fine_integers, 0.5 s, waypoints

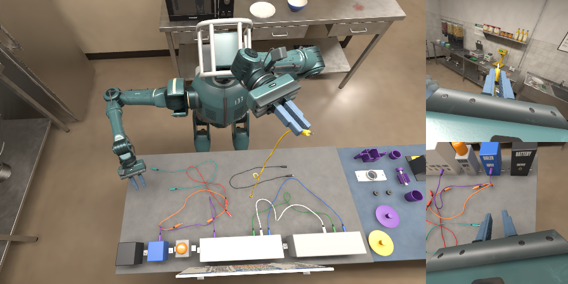R 412 -413 171, 61 19 -77, 29 -96 0, 22. L 480 120 761, 89 45 0, 45 -89 1, 11. Base. Camera 702 -68 1159, -45 1 -89, 6 100 -2
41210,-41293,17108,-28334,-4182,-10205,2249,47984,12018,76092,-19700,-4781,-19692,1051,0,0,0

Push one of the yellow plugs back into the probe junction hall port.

41177,-41275,17115,-28328,-4183,-10206,2249,47902,11925,80975,-19392,-4817,-19875,0,-3,0,0
